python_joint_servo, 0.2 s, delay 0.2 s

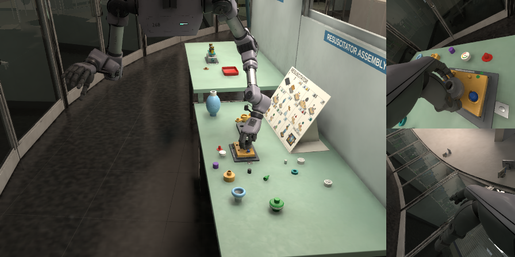R joints -20 14 135 -23 -36 16, 450 -343 473, 69 -31 -65, 71 12 69, 96, tips 15 -12 123, 26 105 124, 5 106 125, -16 106 122, -40 102 103. L joints -40 29 98 68 -32 -68, 160 353 55, 0 0 -100, -76 65 0, 60, tips 15 -9 125, 24 -84 125, 5 -84 125, -11 -40 66, -27 -38 59. Torso joints 645. Base. Camera 1662 25 916, -89 4 -45, 5 100 -2
right.servo_j([-0.352, 0.237, 2.351, -0.396, -0.620, 0.273])
right.gripper.move(0.096)
right.move_thumb(0.015, -0.012, 0.123)
right.move_index(0.026, 0.105, 0.124)
right.move_middle(0.005, 0.106, 0.125)
right.move_ring(-0.016, 0.106, 0.122)
right.move_little(-0.040, 0.102, 0.103)
left.servo_j([-0.704, 0.501, 1.703, 1.183, -0.562, -1.181])
left.gripper.move(0.060)
left.move_thumb(0.015, -0.009, 0.125)
left.move_index(0.024, -0.084, 0.125)
left.move_middle(0.005, -0.084, 0.125)
left.move_ring(-0.011, -0.040, 0.066)
left.move_little(-0.027, -0.038, 0.059)
torso.move(0.645)
base.move(0.000, 0.000, 0.000)

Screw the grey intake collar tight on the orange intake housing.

right.servo_j([-0.353, 0.238, 2.350, -0.397, -0.619, 0.274])
left.servo_j([-0.696, 0.496, 1.690, 1.190, -0.564, -1.194])
left.move_thumb(0.015, -0.009, 0.124)
left.move_middle(0.005, -0.085, 0.125)
